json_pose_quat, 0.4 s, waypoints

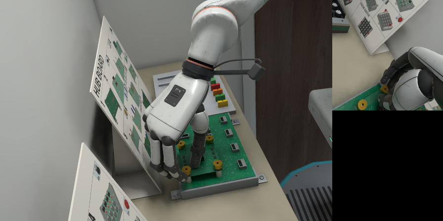R 578 303 61, 0 0 -100, 77 64 0, 24, tips 21 44 176, 34 89 178, 9 89 178, -14 57 94, -30 55 84. Camera 528 809 561, 11 -82 -57, -99 -2 -17
{"arm": {"position": [0.578, 0.303, 0.061], "rotation": [0.002, 0.424, 0.905, -0.001], "gripper": 0.024, "thumb": [0.021, 0.044, 0.176], "index": [0.034, 0.089, 0.178], "middle": [0.009, 0.089, 0.178], "ring": [-0.014, 0.057, 0.094], "little": [-0.030, 0.055, 0.084]}}

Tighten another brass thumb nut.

{"arm": {"position": [0.580, 0.304, 0.061], "rotation": [0.002, 0.330, 0.944, 0.007], "ring": [-0.014, 0.057, 0.093]}}
